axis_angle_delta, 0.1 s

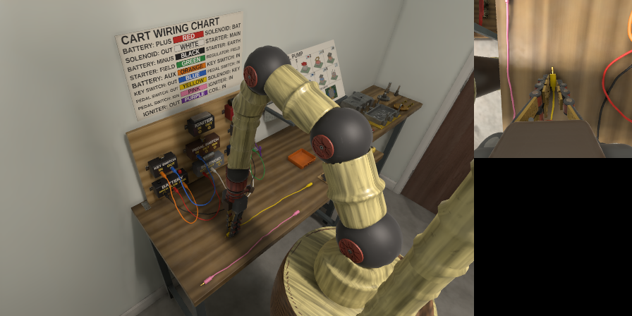R 460 -54 902, -6 20 -98, 99 -11 -9, 15. Camera 45 434 1833, 47 -59 -65, -78 -63 1

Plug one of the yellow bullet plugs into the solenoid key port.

position: 0.1 0.0 -0.2; gripper: 0.0
